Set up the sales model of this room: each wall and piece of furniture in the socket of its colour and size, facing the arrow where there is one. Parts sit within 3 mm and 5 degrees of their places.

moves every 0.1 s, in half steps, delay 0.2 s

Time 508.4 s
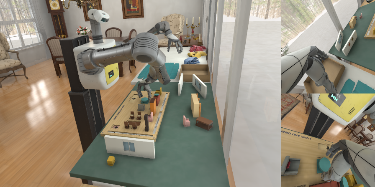C524 R500636536500600501430500571059t512513634i526588636m507588635r489543570e501541450 L567595665500600500429500570104t509510633i525388635m507387635r489387631e477583710

R568466411500526500500r500500501
R577484400500530500500
R578496397498530501500
R580502396498532501500
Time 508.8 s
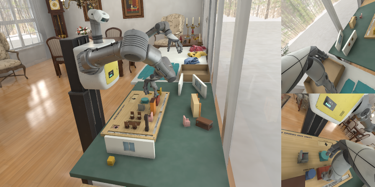C524 R515629517500600501446499584058t513514634i526588636m507588635r489544571e489539437 L567595665500600500429500570104t509510633i525388635m507387635r489387631e477583710

R580504396497532499500
R580506396497530499500
R580506396497530499500e487514485
R581506398497530499500e495516491
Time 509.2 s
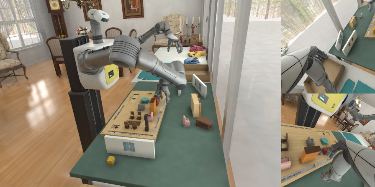C524 R533630495500600501467499594058t513514634i526588636m507588635r489544571e482542429 L567595665500600500429500570104t509510633i525388635m507387635r489387631e477583710

R578508401497530499500e503522495
R574512405497530499500e510528499
R562518419499524498500e513530502
R542522447499516498500
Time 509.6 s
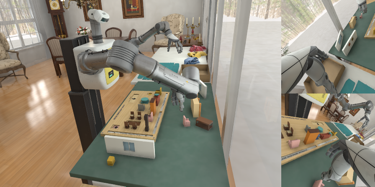C524 R547631476500600500486499599058t513514634i526588636m507588635r489544571e481547427 L567595665500600500429500570104t509510633i525388635m507387635r489387631e477583710

R521522472497508499500
R507510489497504499500
hold
hold
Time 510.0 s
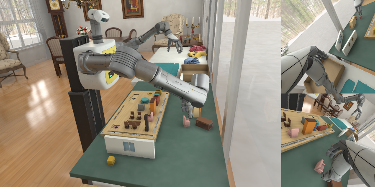C524 R554635469500600500494500600058t513514634i526588636m507588635r489544571e483551428 L567595665500600500429500570104t509510633i525388635m507387635r489387631e477583710

hold
R497512499t500503500i499497500m500497500
R497524499t500502500i499499500m500499500
R497538499t500509499i499496499m500496499r500500499
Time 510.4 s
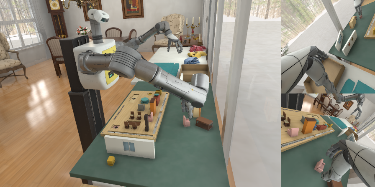C524 R554636469500600500494500600057t513514634i526587636m507587635r489544571e483551427 L567595665500600500429500570104t509510633i525388635m507387635r489387631e477583710

R498544501t500501500i500498500m500499500r500499500
R498542501t500502500m500498500r500499500
R498528501t500511499i500494500m500494499r500500498
R496514499t500500501i500499500m500499500r500501500
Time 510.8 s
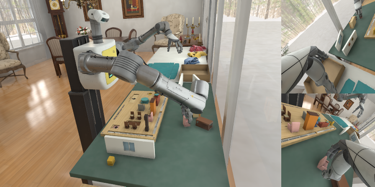C524 R554645469500600500494500600050t513518634i525584635m507585635r489543571e484556428 L567595665500600500429500570104t509510633i525388635m506387635r489387631e477583710

hold
hold
Rt500498500
Rt500503499i500498500m500499500
